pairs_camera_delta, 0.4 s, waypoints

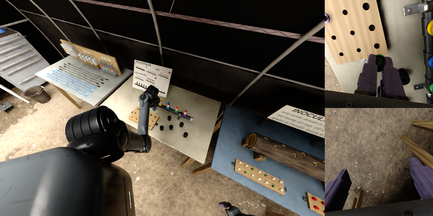R 342 572 569, 0 58 82, -29 -78 55, 94. L -68 5 916, 0 58 82, 79 -49 35, 12. Base. Head 73 55. Camera 1719, 0 -58 -82

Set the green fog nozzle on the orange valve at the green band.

R: position x=+0 y=+0 z=+0 | L: position x=+142 y=-32 z=+2 rotation rx=+0.0 ry=+0.3 rz=-0.1 grip=-12 | base forward=+0 left=+0 turn_left=+0.0
